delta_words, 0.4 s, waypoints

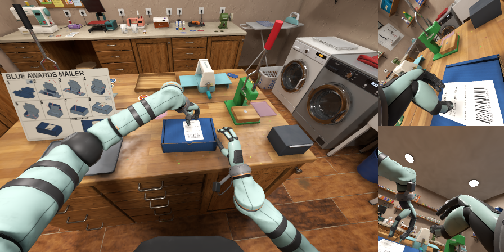R 107 388 326, -39 28 88, 20 -90 37, 24, tips 13 21 104, 18 58 105, 3 58 105. L 15 447 466, 0 100 0, -63 0 -78, 33, tips 13 -17 104, 18 -62 105, 4 -62 105. Base. Head -1 41. Camera 541, 0 72 70, 100 0 0

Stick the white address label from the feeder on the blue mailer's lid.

R up 1 near 2 tipaway 0 open 31t500484500i500515500m500515500 L left 58 up 45 near 29 tipaway 0 open 22t500511500i500489500m500489500 B500500500
